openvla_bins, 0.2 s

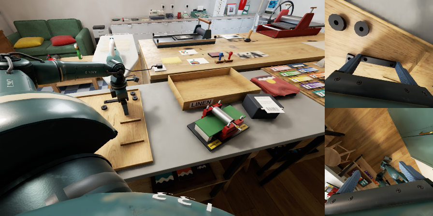R 463 244 79, -1 75 66, -16 65 -74, 110. L -197 -8 705, -2 74 67, 39 62 -68, 95. Base. Head 41 42. Camera 1328, 0 -74 -67

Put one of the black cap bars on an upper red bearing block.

128 128 128 128 128 128 255 131 109 110 128 129 128 206 128 128 128 128 128
